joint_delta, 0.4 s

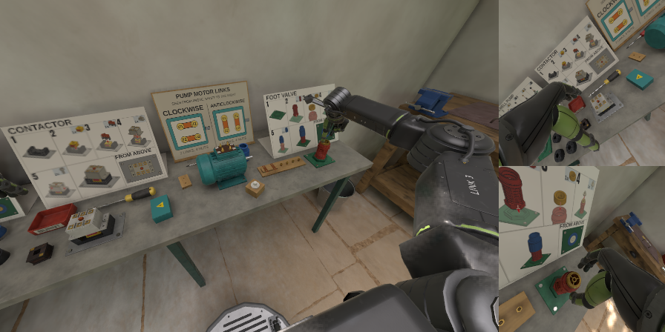R joints 95 58 -97 65 -123 74 -108, 591 -547 138, 2 -2 -100, 51 -86 3, 52, tips 15 13 124, 24 80 126, 6 80 125, -9 40 63, -21 39 57. L joints 3 100 18 121 89 -72 35, 407 370 260, 0 0 -100, -100 0 0, 96, tips 15 12 123, 21 -106 124, 4 -106 125, -13 -107 122, -28 -104 102. Torso joints 364. Base. Head -18 43. Camera 101 -27 538, 70 -23 -68, -31 -95 0

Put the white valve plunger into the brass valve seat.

R544506514657497617573486t500508500i500492500m500492501r500500503l500500503 L498501500499500502500500 B500500500 E501500
